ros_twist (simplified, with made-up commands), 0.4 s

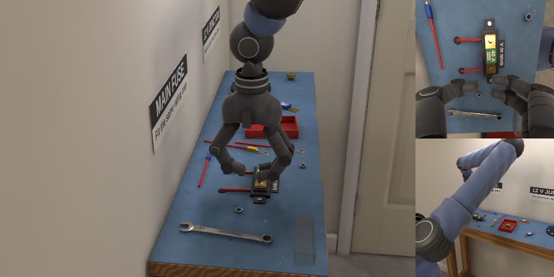R 715 55 52, -1 0 -100, -100 8 1, 23, tips 0 -23 158, 15 22 160, -15 22 161. Camera 617 902 550, 19 -88 -44, -98 -19 -3

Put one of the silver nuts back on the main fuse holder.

twist: {linear: {x: 0.038, y: 0.127, z: -0.017}, angular: {x: -0.01, y: 0.01, z: -0.61}}
gripper: {position: 0.022}
thumb: {thumb_x: 0.000, thumb_y: 0.000, thumb_z: 0.000}
index: {index_x: 0.000, index_y: 0.000, index_z: 0.000}
middle: {middle_x: 0.000, middle_y: 0.000, middle_z: 0.000}
